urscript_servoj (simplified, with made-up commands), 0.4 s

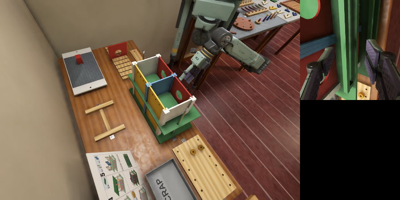R joints -72 82 56 144 80 88 67, 564 -59 204, 35 -39 -85, -55 64 -53, 50. Torso joints 610. Base. Camera 1119 -164 771, -54 -7 -84, -23 97 7
servoj([-1.2618, 1.4276, 0.9699, 2.5090, 1.3897, 1.5287, 1.1761])
rq_move(149)
set_torso([0.610])
set_base([0.000, 0.000, 0.0000])

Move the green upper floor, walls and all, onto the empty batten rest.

servoj([-1.2318, 1.4002, 1.0866, 2.5163, 1.5076, 1.4936, 1.1529])
